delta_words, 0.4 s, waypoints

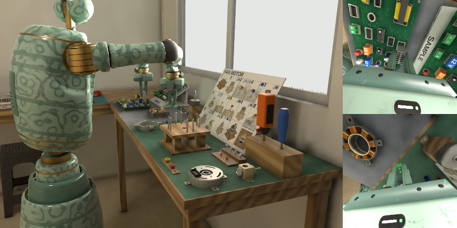R 2 295 1436, -1 100 0, 95 1 -30, 13. L -177 305 1801, -1 100 0, 94 1 35, 19. Base. Camera 389, 0 24 97, 100 1 0

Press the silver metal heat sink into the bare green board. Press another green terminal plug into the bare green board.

R right 1 near 1 close 13 L right 1 down 16 away 1 tipaway 0 close 19 B500500500
